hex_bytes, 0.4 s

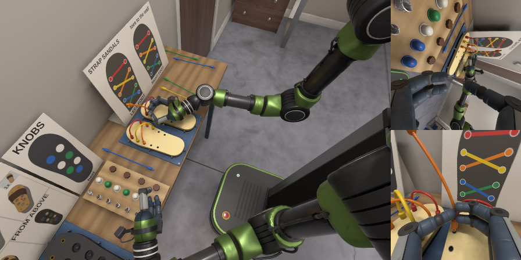R -168 693 479, -98 17 11, 10 -11 99, 0, tips 0 -9 130, 12 6 131, -12 6 131. L -115 643 141, -5 45 89, -18 -88 44, 26, tips 0 22 129, 12 -21 131, -12 -21 130. Base. Camera 1586, 3 87 49, 100 -3 0

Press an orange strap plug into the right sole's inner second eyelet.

7BA7FC80A800800800FFF800800800800800800800800800800800800800800800CBF800800800800800800800800800800800800
